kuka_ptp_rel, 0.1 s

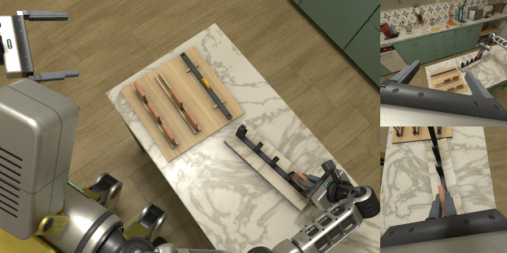R joints 61 61 -42 47 -81 100 -95, 476 -488 119, 11 54 -83, 98 -21 0, 9. L joints 103 54 -36 128 -86 85 25, 346 124 504, 72 -57 -40, -69 -66 -29, 110. Torso joints 383. Base. Camera 168 -296 1117, 26 17 -95, 54 -84 -1

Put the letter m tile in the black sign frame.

R: PTP_REL {A1 -0.65, A2 -0.29, A3 -0.09, A4 -0.49, A5 0.06, A6 -0.68, A7 -0.65}
R: GRIP(0.0)
